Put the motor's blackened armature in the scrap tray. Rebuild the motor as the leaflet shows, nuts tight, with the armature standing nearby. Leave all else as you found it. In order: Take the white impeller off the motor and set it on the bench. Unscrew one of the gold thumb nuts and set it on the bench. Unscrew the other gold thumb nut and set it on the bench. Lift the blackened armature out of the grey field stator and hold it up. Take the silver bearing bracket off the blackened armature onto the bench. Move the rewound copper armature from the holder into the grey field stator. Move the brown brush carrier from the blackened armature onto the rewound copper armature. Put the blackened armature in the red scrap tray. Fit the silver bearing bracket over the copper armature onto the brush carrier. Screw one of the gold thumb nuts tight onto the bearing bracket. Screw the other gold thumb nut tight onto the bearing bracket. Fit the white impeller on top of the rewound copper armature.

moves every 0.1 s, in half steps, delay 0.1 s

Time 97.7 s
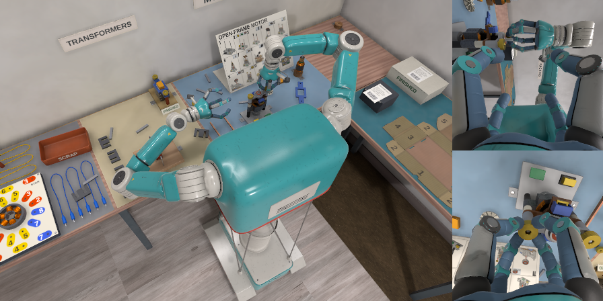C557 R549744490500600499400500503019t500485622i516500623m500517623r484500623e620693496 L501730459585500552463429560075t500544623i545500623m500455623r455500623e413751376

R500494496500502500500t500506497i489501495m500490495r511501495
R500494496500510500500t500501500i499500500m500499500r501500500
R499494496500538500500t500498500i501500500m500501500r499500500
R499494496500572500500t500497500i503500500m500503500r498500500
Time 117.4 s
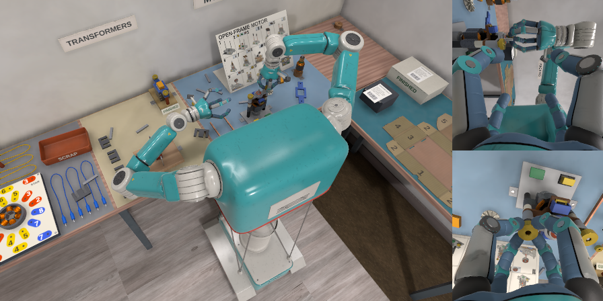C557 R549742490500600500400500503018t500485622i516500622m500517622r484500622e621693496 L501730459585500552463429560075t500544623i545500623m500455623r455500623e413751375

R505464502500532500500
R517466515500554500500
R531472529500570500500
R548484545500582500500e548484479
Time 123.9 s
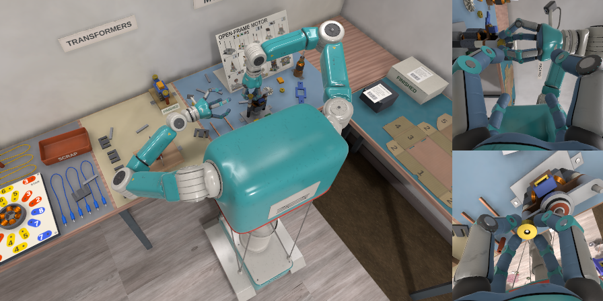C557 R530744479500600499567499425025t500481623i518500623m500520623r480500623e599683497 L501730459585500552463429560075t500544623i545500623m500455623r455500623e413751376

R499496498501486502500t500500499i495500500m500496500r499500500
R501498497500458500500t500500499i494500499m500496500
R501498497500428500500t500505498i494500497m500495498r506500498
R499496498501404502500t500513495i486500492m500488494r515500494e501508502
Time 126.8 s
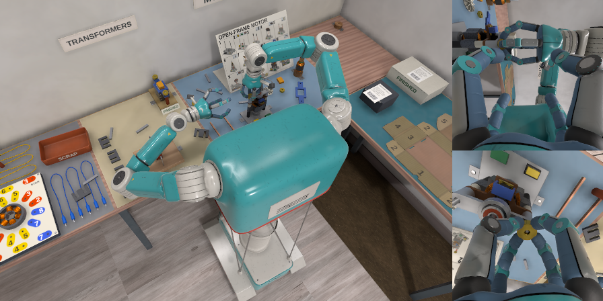C557 R530744479500600499402499483018t500485623i514500623m500516622r483500622e599698499 L501730459585500552463429560075t500544623i545500623m500455623r455500623e413751376

R504496499500504500500t500517490i476499484m501477486r523500486
R506496498500512500500t500507497i489500495m500490496r510500496
R506496498500540500500t500499500i501500500m500501500r499500500
R506496498499574498500t500498500i502500500m500502500r498500500
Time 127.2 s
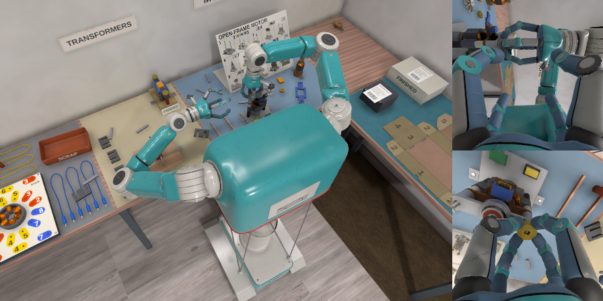C557 R530744479499600499401499490019t500484623i515500623m500517623r482500623e599698499 L501730459585500552463429560075t500544623i545500623m500455623r455500623e413751376

R504498499499600498500t500497500i503500500m500502500r498500500
R502498499499614498500t500496500i503500500m500502499r497500500
R502498499499620498500
R501496497499618498500m500501499r499500500e501482497
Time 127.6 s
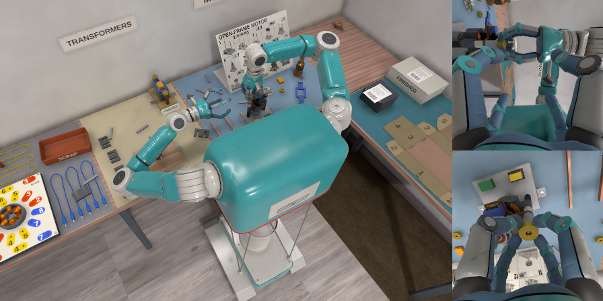C557 R530744479500600499420500559027t500481623i518500623m500521623r479500623e599696499 L501730459585500552463429560075t500544623i545500623m500455623r455500623e413751376

R499496498500618500500
R503500497499620498500m500499500
R501498497499620498500t500499500i503500500
R497498499499620498500m500499500
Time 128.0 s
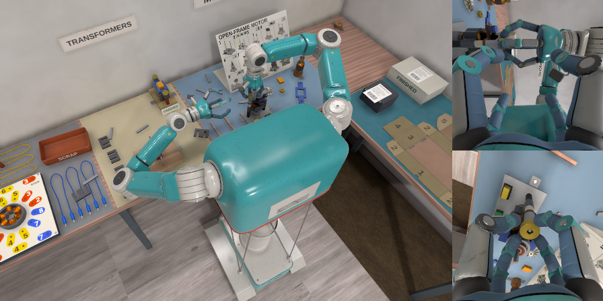C557 R530744479500600499494501600028t500480623i520500624m500521622r479500623e599693499 L501730459585500552463429560075t500544623i545500623m500455623r455500623e413751375

R498498501500620500500i502500499
R500496500500618500500e503482497
R502496499500618500500m500501501
R500496500500620500500r499500500
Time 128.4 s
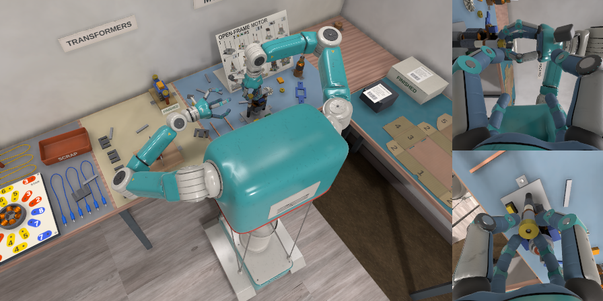C557 R530744479500600499573501569028t500479623i522500623m500521622r479500623e599691498 L501730459585500552463429560075t500544623i545500623m500455623r455500623e413751376

R502498499499620498500
R502498499499620498500
R500498500499620498500m500501500
R500496500500620500500t500499500e502480495
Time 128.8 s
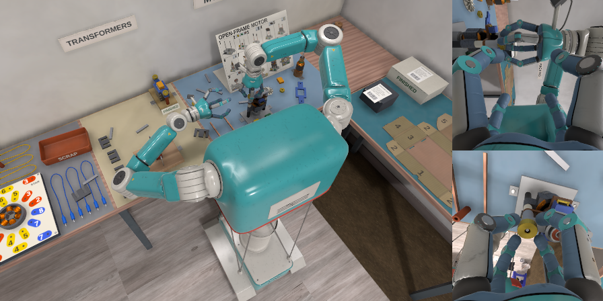C557 R530744479500600499599500488029t500479623i522500623m500521623r478500623e599688498 L501730459585500552463429560075t500544623i545500623m500455623r455500623e413751376

R503498501500620500500
R502496499500618500500
R501498497499618498500
R503498497497618499500
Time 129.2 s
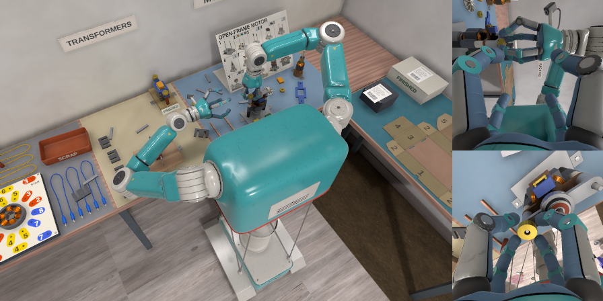C557 R529744480499600500555500416030t500478623i520500622m500522623r478500623e600684497 L501730459585500552463429560075t500544623i545500623m500455623r455500623e413751376

R507500497497620499500i503500502
R504496499500620500500e501478493
R501496497499620498500
R501496497499618498500
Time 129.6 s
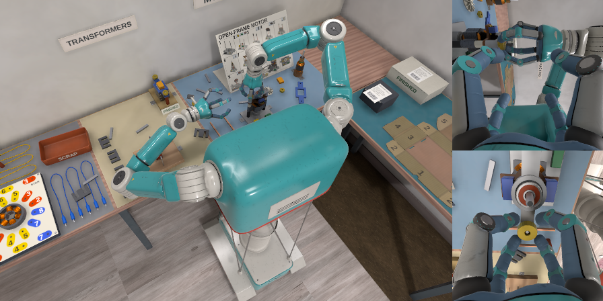C557 R530744479500600499470499404030t500478623i522500624m500522623r478500623e600681496 L501730459585500552463429560075t500544623i545500623m500455623r455500623e413751376

R502498499500608500500i500500499
R502498499500592500500
R501498497500554500500
R501498497
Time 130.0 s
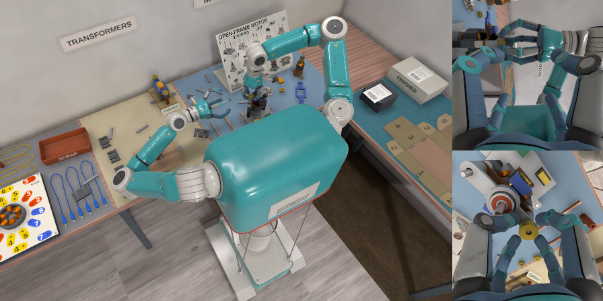C557 R530744479499600500415499448030t500478623i522500623m500522623r478500623e600677495 L501730459585500552463429560075t500544623i545500623m500455623r455500623e413751376

hold
R501498497500500500500
hold
hold
R499496498500498500500t500504500i497500500m500496500r504500500
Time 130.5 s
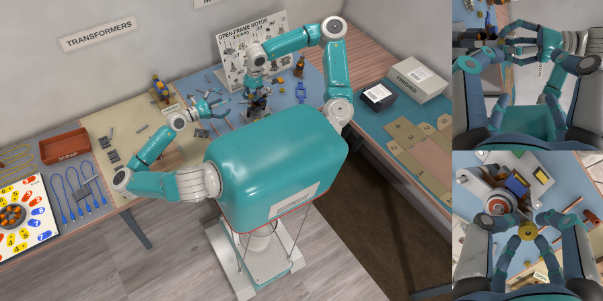C557 R530744479500600500413499451030t500478623i522500623m500522623r478500623e600677494 L501730459585500552463429560075t500544623i545500623m500455623r455500623e413751376

R497496499499490498500i496500500m500495500
R498496501500460500500t500505500m500495500r505500500
R500498500500428500500t500505500i496500500m500494500r505500500
R502498499500402500500t500505500i496500500m500500499r499500500e501508504
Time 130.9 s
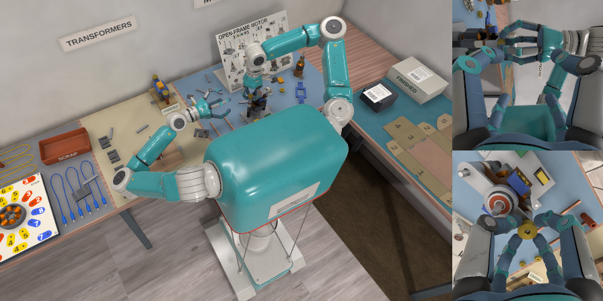C557 R530744479500600499420500440023t500482623i519500623m500519624r481500623e599678495 L501730459585500552463429560075t500544623i545500623m500455623r455500623e413751376

R501498497501388502500t500499500i496500500m500500499r499500500
R499498498501382502500t500501499i499500500m500497499r502500499
R500498500501382502500t500507497i494500497m500489496r511500496
R498498501501382502500t500512494i488500493m500483492r518500492
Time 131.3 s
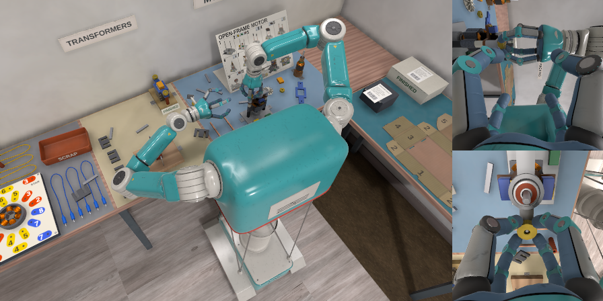C557 R530744479500600499496499400022t500483623i517500623m500518623r481500623e600682496 L501730459585500552463429560075t500544623i545500623m500455623r455500623e413751376

R499498498501380502500t500511495r516500492
R499496498503380501500i488500494r515500493e497512503
R499496498503380501500t500511495i487500494m500483492
R499496496500380500500r516500492
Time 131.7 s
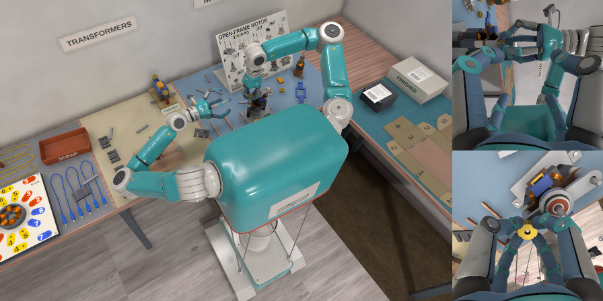C557 R530744479500600500566500425019t500484623i516500622m500517623r483500623e599685497 L501730459585500552463429560075t500544623i545500623m500455623r455500623e413751376

R499496496500380500500t500512494i485500493m500482491r517500492
R499496496501380502500i485500492r517500491e499512503
R500496496501380502500t500514493i483500491m500479489r519500490
R500496496501380502500i482500490m500479488
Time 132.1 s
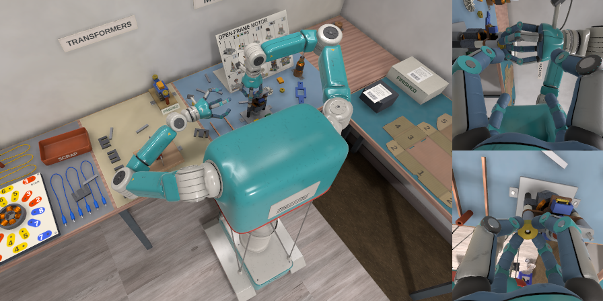C557 R530744479500600500600500503019t500485623i516500622m500517623r484500623e599688498 L501730459585500552463429560075t500544623i545500623m500455623r455500623e413751376

R500496496500380500500
R500496496500380500500e499510503
R500496496500380500500
R502496495501382502500
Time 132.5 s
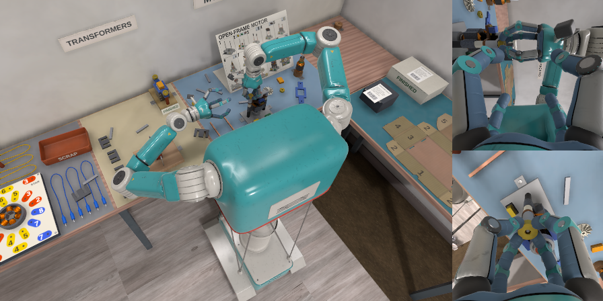C557 R529744479500600500561500579018t500485623i516500622m500517623r484500623e599691498 L501730459585500552463429560075t500544623i545500623m500455623r455500623e413751376

R502496495499380503500
R502496495500380500500
R503496497500380500500e498506501
R503496497500380500500
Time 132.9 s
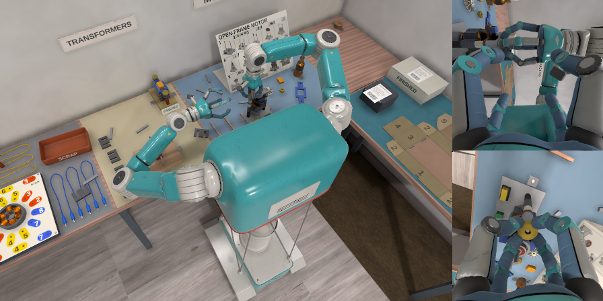C557 R530744479500600500478500598018t500485623i516500622m500517623r484500623e599694499 L501730459585500552463429560075t500544623i545500623m500455623r455500623e413751376

R503496497501380502500
R503496497501380502500
R504496499500382500500
R504496499500392500500
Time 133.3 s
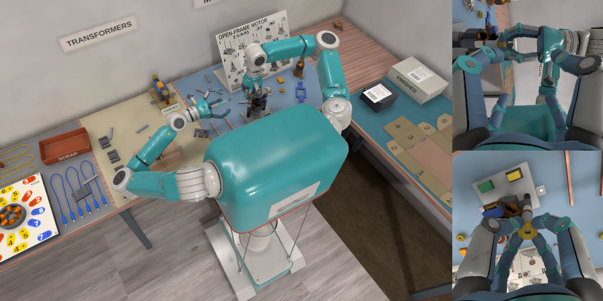C557 R530744479500600500411500546018t500485623i516500622m500517623r483500623e599696499 L501730459585500552463429560075t500544623i545500623m500455623r455500623e413751375

R504496499500410500500e501506502
R503496497500446500500
R501496497500480500500
hold
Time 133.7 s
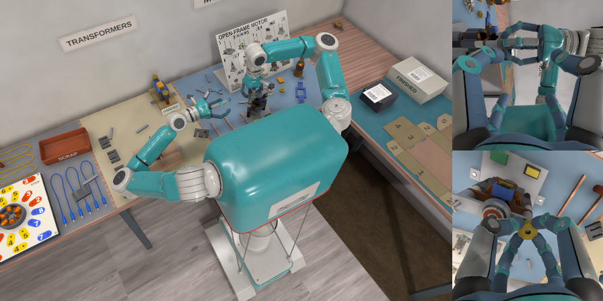C557 R530744479500600500401500484018t500485623i515500622m500517623r483500623e599698499 L501730459585500552463429560075t500544623i545500623m500455623r455500623e413751376

hold
R503496497500502500500t500510495i487500494m500483492r515500493
R503496497500510500500t500504498i496500498m500494498r505500498
R501496497500540500500t500499500i501500500m500501500r499500500
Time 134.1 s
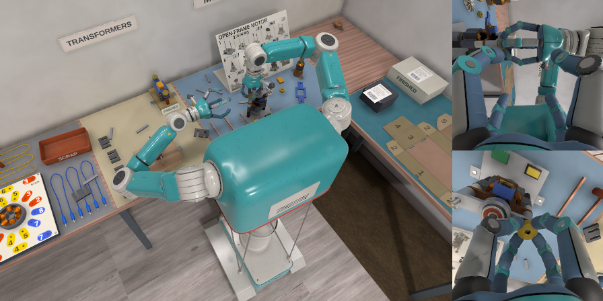C557 R530744479500600500401500483018t500485623i515500622m500517623r483500623e599698499 L501730459585500552463429560075t500544623i545500623m500455623r455500623e413751376

R501498497499572498500t500498500i502500500m500502500r498500500
R501498497499598498500t500497500i503500500m500503500r497500500
R501498497499612498500t500496500i504500500m500504500r497500500e504484499
R501496497500618500500i503500500m500503499r497500499
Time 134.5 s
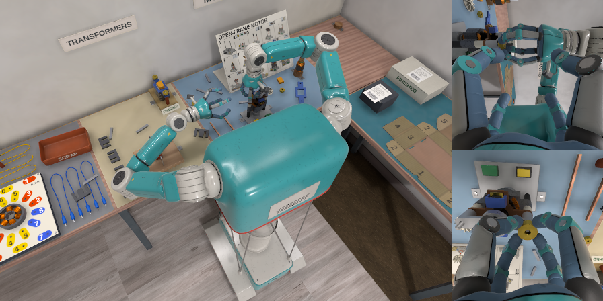C557 R530744479500600499404500530024t500482623i518500623m500519624r480500624e598697499 L501730459585500552463429560075t500544623i545500623m500455623r455500623e413751376

R499496498500620500500m500502499r498500499
R499498498499620498500t500498500i501500500r499500500
R500498500499620498500i501500500
R500496500500620500500
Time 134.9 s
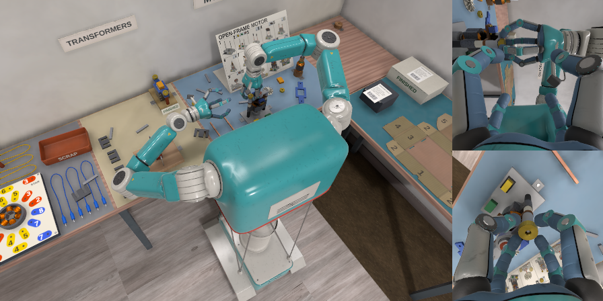C557 R530744479500600499461501592030t500479623i520500623m500522623r479500623e599694499 L501730459585500552463429560075t500544623i545500623m500455623r455500623e413751376

R499498498500620500500
R499498498499618498500e499480496
R500496500499618498500
R500496500502620499500i501500501
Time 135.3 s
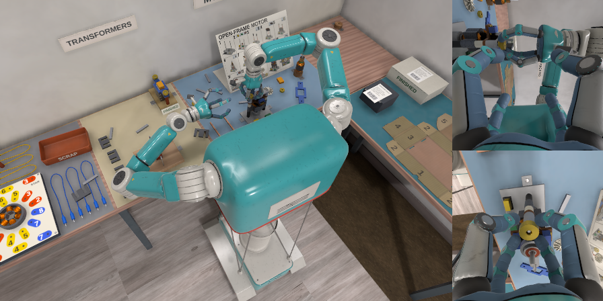C557 R529744479500600499546501589031t500478623i521500623m500523623r478500623e599691498 L501730459585500552463429560075t500544623i545500623m500455623r455500623e413751376

R502498499500620500500
R502498499500618500500
R503498501499618498500m500500501
R500496500499620498500
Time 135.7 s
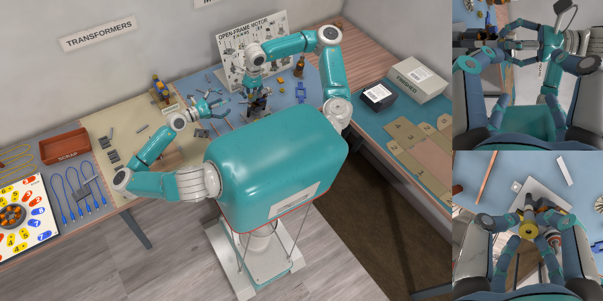C557 R530744479500600500598500522031t500478623i522500624m500522623r478500623e599688498 L501730459585500552463429560075t500544623i545500623m500455623r455500623e413751376

R500496500500620500500e502480495
R502498499500618500500
R502498499499618498500
R502498499499618498500
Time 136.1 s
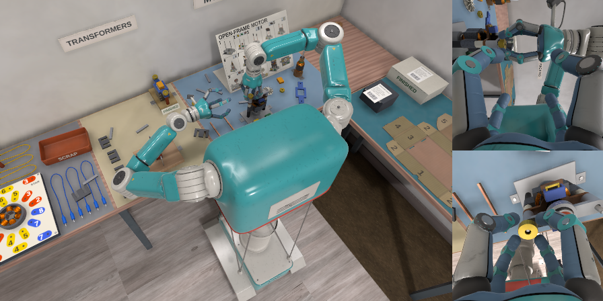C557 R530744479500600499579500438031t500478623i522500624m500522624r478500623e599685497 L501730459585500552463429560075t500544623i545500623m500455623r455500623e413751376

R502496499502620499500
R505498496499620498500i502500500
R503496497500620500500e500480494
R502498499500618500500
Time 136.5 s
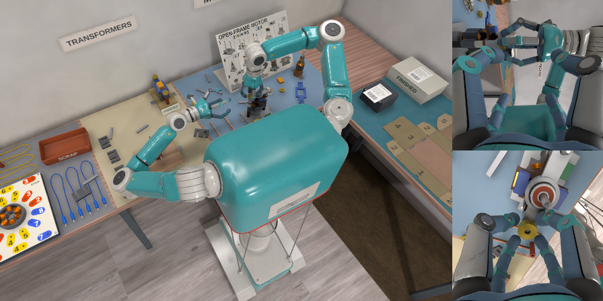C557 R530744479500600499503499400031t500478623i522500623m500522624r478500623e599682496 L501729459585500552463429560075t500544623i545500623m500455623r455500623e413751376

R501498497499618498500
R501498497499606498500
R501496497500590500500
R501496497500554500500
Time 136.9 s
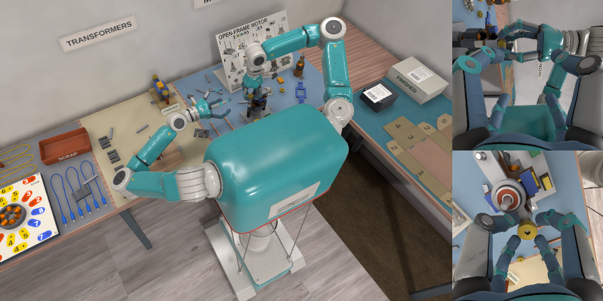C557 R530744479500600499428500431031t500478623i522500623m500522624r478500623e599678495 L501730459585500552463429560075t500544623i545500623m500455623r455500623e413751376

R502498499500520500500
hold
hold
R501496497500498500500t500505500i496500500m500495500r505500500
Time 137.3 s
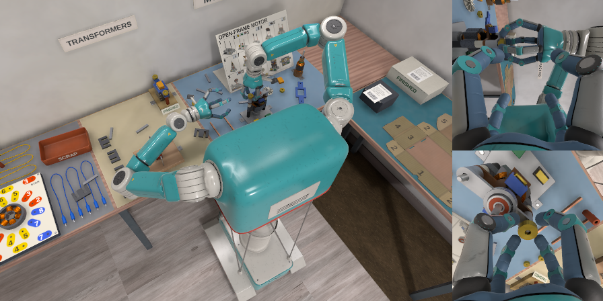C557 R530744479500600500413500450030t500478623i522500623m500522624r478500623e599677495 L501730459585500552463429560075t500544623i545500623m500455623r455500623e413751376

R499496498500490500500t500506500i495500500m500494500r506500500
R499498498500460500500i495500500m500494500e500500500
R500498500501428502500t500506500i495500500r506500500
R502498499501402502500t500501500i495500500m500499499r501500500
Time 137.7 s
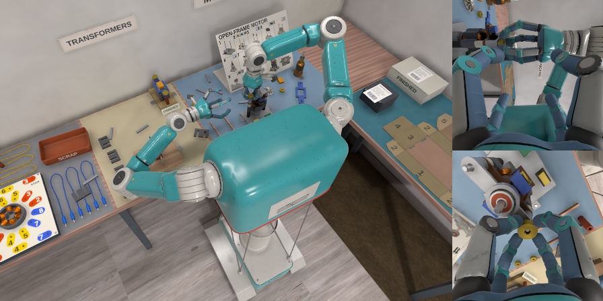C557 R530744479500600499425500434022t500483624i518500623m500518624r482500624e599677495 L501730459585500552463429560075t500544623i545500623m500455623r455500623e413751376

R502498499502388499500t500504498i496500498m500493497r505500498
R499498498502380499500t500508495i489500494m500485493r513500493
R499498498500380500500t500513493i483500490m500478489r521500489
R499498498501382502500m500480490r519500490e500514504
